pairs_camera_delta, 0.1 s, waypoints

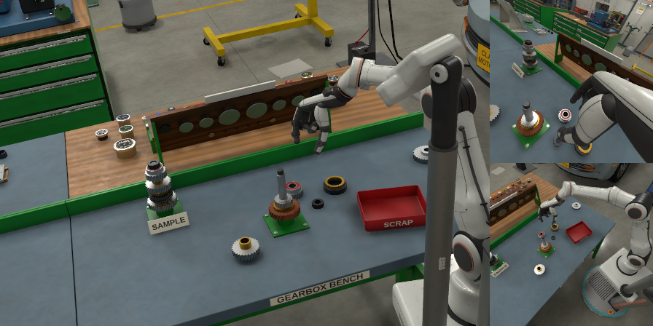R 195 -62 1972, -15 93 34, -62 -35 70, 46, tips 22 20 177, 22 113 178, 9 62 105, -14 57 94, -30 56 85. Base. Camera 1249, -12 -84 -53

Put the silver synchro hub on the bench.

position x=-23 y=+6 z=-20 rotation rx=-0.1 ry=-1.4 rz=-0.9 grip=+1 thumb thumb_x=+0 thumb_y=-1 thumb_z=+0 index index_x=+0 index_y=+1 index_z=+0 middle middle_x=+0 middle_y=+0 middle_z=+0 ring ring_x=+0 ring_y=+0 ring_z=+0 little little_x=+0 little_y=+0 little_z=+0 | base forward=+0 left=+0 turn_left=+0.0
